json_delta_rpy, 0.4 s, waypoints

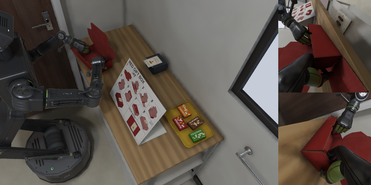R 529 115 37, 55 8 -83, -20 98 -4, 18, tips 15 34 123, 21 68 125, 4 65 125, -13 62 122, -27 64 109. L 474 336 28, 67 21 -71, -31 95 0, 0, tips 15 -41 124, 17 -52 124, 7 -45 62, -10 -43 56, -22 -42 51. Base. Camera 233 -984 1188, 29 54 -79, 90 -44 3

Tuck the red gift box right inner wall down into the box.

{"right": {"position": {"x": 1.8, "y": -3.5, "z": 0.8}, "rotation": {"roll": 1.9, "pitch": 0.5, "yaw": 0.0}, "grip": 0.00, "thumb": {"thumb_x": 2.8, "thumb_y": 20.5, "thumb_z": -7.2}, "index": {"index_x": -1.3, "index_y": -18.5, "index_z": -5.7}, "middle": {"middle_x": -0.1, "middle_y": -9.0, "middle_z": -2.9}, "ring": {"ring_x": 1.0, "ring_y": -4.0, "ring_z": -1.0}, "little": {"little_x": 0.0, "little_y": -1.2, "little_z": 0.0}}, "left": {"position": {"x": -0.1, "y": 0.7, "z": -4.4}, "rotation": {"roll": 0.5, "pitch": -0.3, "yaw": 0.0}, "thumb": {"thumb_x": 7.5, "thumb_y": -27.9, "thumb_z": -13.9}, "index": {"index_x": 5.2, "index_y": 24.8, "index_z": -13.8}, "middle": {"middle_x": 0.0, "middle_y": 0.3, "middle_z": 0.6}, "ring": {"ring_x": 0.3, "ring_y": 0.2, "ring_z": 0.1}, "little": {"little_x": 0.4, "little_y": 0.0, "little_z": 0.1}}, "base": {"forward": -0.1, "left": 0.1, "turn_left": 0.0}}
